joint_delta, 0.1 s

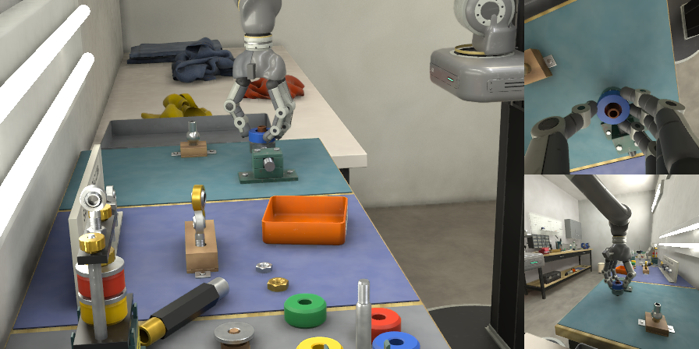R joints 8 37 28 100 -38 57 -140, 606 128 935, 0 0 -100, -91 41 -1, 50, tips 0 -35 175, 30 22 177, 0 39 178, -30 24 177. Torso joints 770. Camera 838 1960 1399, -12 -95 -29, -99 14 -3

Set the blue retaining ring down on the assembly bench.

R536516552495452521264485t500530489i500490497m500477494r500486495
